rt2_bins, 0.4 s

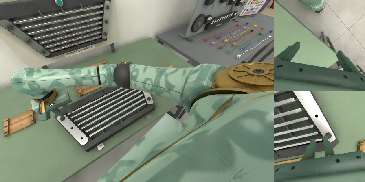R 496 24 87, 1 0 -100, 17 98 0, 24. L 313 329 131, 1 0 -100, -33 94 0, 110. Base. Head -44 53. Camera 110 -50 545, 44 -42 -80, -69 -72 0

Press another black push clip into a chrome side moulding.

0 104 58 128 127 128 128 182 128 128 128 128 128 128 0 128 128 128 128 128
